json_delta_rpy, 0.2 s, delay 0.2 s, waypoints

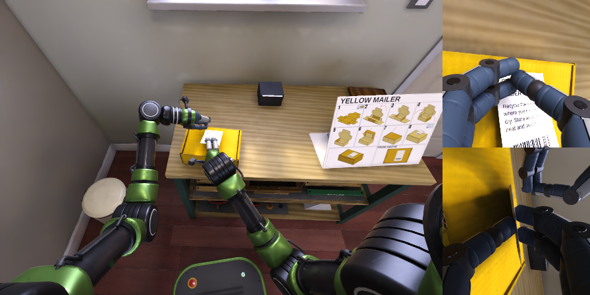R 572 -31 122, 95 1 -31, 31 -13 94, 0, tips 0 -7 145, 12 6 146, -12 6 146. L 672 -22 124, 32 -56 -77, -26 -83 49, 0, tips 0 3 143, 12 -6 146, -12 -5 147. Base. Head -8 55. Camera 105 -10 764, 57 -8 -82, -14 -99 0

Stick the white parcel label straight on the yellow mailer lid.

{"right": {"position": {"x": -1.4, "y": 0.3, "z": -18.1}, "rotation": {"roll": 3.0, "pitch": 11.6, "yaw": 0.3}, "thumb": {"thumb_x": 0.0, "thumb_y": 5.0, "thumb_z": -1.9}, "index": {"index_x": 0.0, "index_y": -6.5, "index_z": -3.1}, "middle": {"middle_x": 0.0, "middle_y": -6.7, "middle_z": -3.1}}, "left": {"position": {"x": -11.6, "y": -21.6, "z": -17.1}, "rotation": {"roll": 0.3, "pitch": 0.1, "yaw": 1.1}, "thumb": {"thumb_x": 0.0, "thumb_y": 1.4, "thumb_z": 0.7}, "index": {"index_x": 0.0, "index_y": 0.1, "index_z": -0.1}, "middle": {"middle_x": 0.0, "middle_y": 0.2, "middle_z": -0.1}}, "base": {"forward": 0.2, "left": 0.0, "turn_left": 0.0}}
